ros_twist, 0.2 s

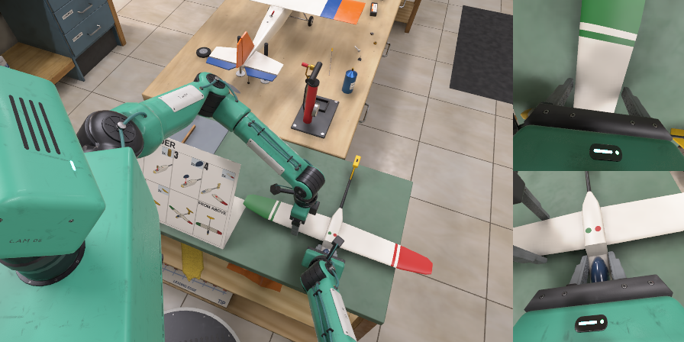R 572 189 21, 40 59 -70, 83 -56 0, 37. L 520 309 32, -1 0 -100, 56 83 0, 94. Base. Camera 275 -209 1065, 11 57 -81, 98 -19 0

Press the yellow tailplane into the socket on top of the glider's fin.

right_twist: {linear: {x: 0.000, y: 0.000, z: 0.000}, angular: {x: 0.00, y: 0.00, z: 0.00}}
right_gripper: {position: 0.026}
left_twist: {linear: {x: 0.000, y: -0.002, z: 0.055}, angular: {x: 0.00, y: 0.00, z: 0.00}}
left_gripper: {position: 0.094}
cmd_vel: {linear: {x: 0.000, y: 0.000}, angular: {z: 0.00}}
